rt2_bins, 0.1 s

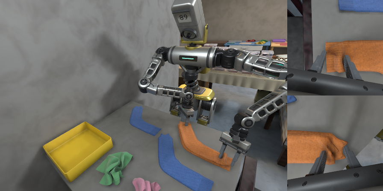R 230 50 21, 7 -5 -100, -64 -77 0, 46. L 393 337 22, 41 -11 -91, -26 -97 0, 46. Base. Camera 970 349 637, -67 -58 -45, -62 78 -8

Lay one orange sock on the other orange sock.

0 123 124 129 128 128 128 147 129 137 128 128 128 128 148 128 128 128
